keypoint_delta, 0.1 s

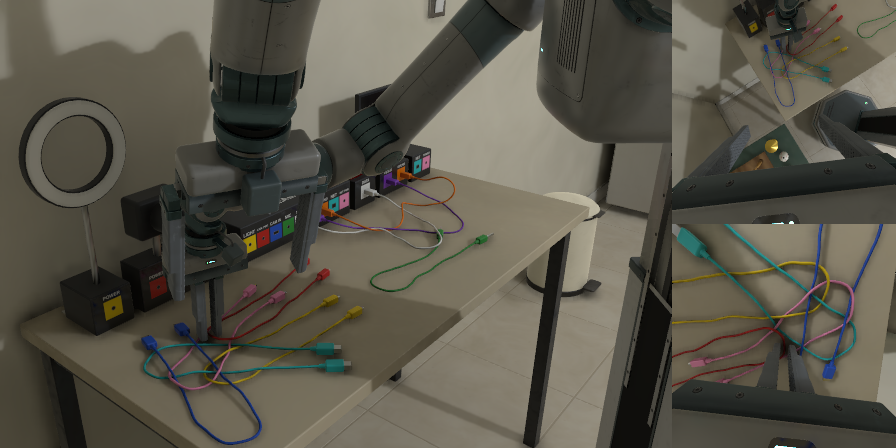R -219 645 997, -5 99 9, -85 1 -53, 15. L -106 353 660, -15 94 31, 90 0 44, 128. Base. Camera 1425, 0 41 91, 100 0 0

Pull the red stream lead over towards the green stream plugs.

R501505500495501498502500503 L500500500 B500500500
